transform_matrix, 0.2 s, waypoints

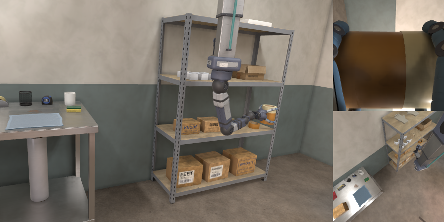R 346 -537 877, 54 -84 -1, -59 -39 71, 146, tips 0 -83 146, 79 -5 147, -6 78 148, -81 3 147. Base. Camera -1598 482 1326, 97 -9 -24, -7 -99 7
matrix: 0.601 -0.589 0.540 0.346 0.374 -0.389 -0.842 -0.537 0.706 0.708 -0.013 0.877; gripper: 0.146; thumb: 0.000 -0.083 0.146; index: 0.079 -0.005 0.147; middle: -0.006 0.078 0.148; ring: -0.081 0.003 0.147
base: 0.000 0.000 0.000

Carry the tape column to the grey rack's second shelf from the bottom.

matrix: 0.598 -0.589 0.544 0.345 0.380 -0.389 -0.839 -0.537 0.706 0.709 -0.009 0.840; gripper: 0.131; thumb: -0.004 -0.054 0.151; index: 0.042 0.024 0.148; middle: 0.024 0.043 0.149; ring: -0.041 -0.025 0.148
